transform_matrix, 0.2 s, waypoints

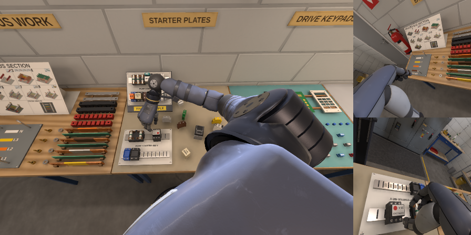R 427 -200 113, -1 0 -100, -31 95 0, 16, tips 15 24 125, 15 68 126, 7 43 74, -10 40 66, -21 39 60. L 495 359 431, 0 0 -100, -100 0 0, 96, tips 15 12 123, 21 -106 124, 4 -106 125, -13 -107 122, -28 -104 102. Base. Head -44 57. Camera 100 -48 728, 39 -37 -84, -69 -72 0
right matrix: -0.951 -0.308 -0.010 0.427 -0.308 0.952 -0.003 -0.200 0.011 0.000 -1.000 0.113; gripper: 0.016; thumb: 0.015 0.024 0.125; index: 0.015 0.068 0.126; middle: 0.007 0.043 0.074; ring: -0.010 0.040 0.066; little: -0.021 0.039 0.060
left matrix: 0.001 -1.000 -0.002 0.495 -1.000 -0.001 -0.002 0.359 0.002 0.002 -1.000 0.431; gripper: 0.096; thumb: 0.015 0.012 0.123; index: 0.021 -0.106 0.124; middle: 0.004 -0.106 0.125; ring: -0.013 -0.107 0.122; little: -0.028 -0.104 0.102
base: 0.000 0.000 0.000
head: -0.768 1.003

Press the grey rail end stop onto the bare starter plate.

right matrix: -0.989 -0.146 -0.011 0.424 -0.146 0.989 -0.001 -0.255 0.011 0.001 -1.000 0.110; gripper: 0.007; thumb: 0.015 0.029 0.124; index: 0.016 0.060 0.124
left matrix: 0.001 -1.000 -0.001 0.495 -1.000 -0.001 -0.001 0.359 0.001 0.001 -1.000 0.431
base: 0.000 0.000 0.001
head: -0.764 1.003
